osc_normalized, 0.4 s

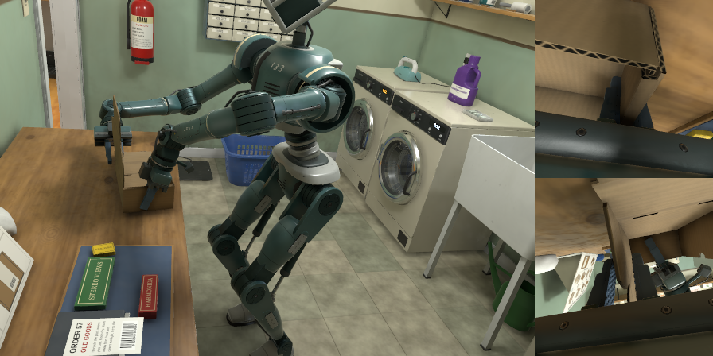R 551 -89 863, 5 90 -43, -100 5 -2, 22. L 505 125 828, 35 -3 -94, 6 100 0, 9. Base. Camera 704 1148 1463, -43 -78 -45, -90 42 14

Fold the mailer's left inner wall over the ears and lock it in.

[-0.024, -0.434, 0.201, 0.003, 0.022, -0.017, 0.61, -0.001, -0.001, -0.002, 0.004, 0.001, -0.002, 0.91, 0.000, 0.000, 0.000]
